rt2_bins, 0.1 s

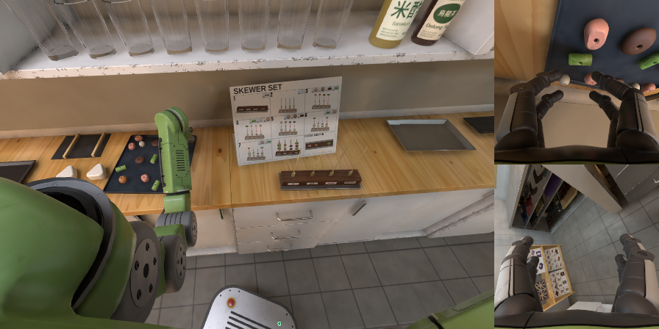R 215 -615 101, -44 -61 -66, -1 74 -68, 126, tips 18 -74 147, 18 74 147, -18 74 147, -18 -74 147. L 571 487 56, 42 39 -82, -68 73 0, 43, tips 19 29 146, 18 -30 147, -18 -30 147, -18 30 147. Base. Head 19 52. Camera 103 25 659, 58 20 -79, 33 -94 0

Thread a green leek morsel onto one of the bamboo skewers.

0 128 128 128 128 128 128 0 128 128 128 128 128 128 128 128 128 128 128 128 127 129 122 128 128 128 174 128 127 129 128 130 128 128 130 128 128 126 128 128 128 128 128 128
